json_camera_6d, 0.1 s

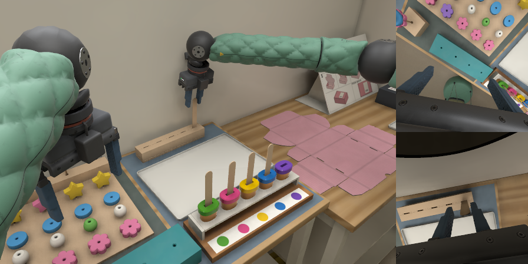R -17 -106 1019, -12 74 66, 79 -33 51, 35. L -178 91 472, 1 85 53, 53 -46 71, 110. Camera 601, -1 -84 -54
{"right": {"position": [-0.017, -0.106, 1.019], "rotation": [-0.595, -0.589, 0.547, 0.795, -0.329, 0.510], "gripper": 0.035}, "left": {"position": [-0.178, 0.091, 0.472], "rotation": [-0.847, -0.276, 0.455, 0.532, -0.456, 0.714], "gripper": 0.110}}

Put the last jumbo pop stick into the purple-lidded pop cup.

{"right": {"position": [-0.016, -0.106, 1.018], "rotation": [-0.595, -0.589, 0.547, 0.795, -0.329, 0.510], "gripper": 0.013}, "left": {"position": [-0.178, 0.091, 0.471], "rotation": [-0.847, -0.275, 0.455, 0.532, -0.456, 0.714], "gripper": 0.110}}
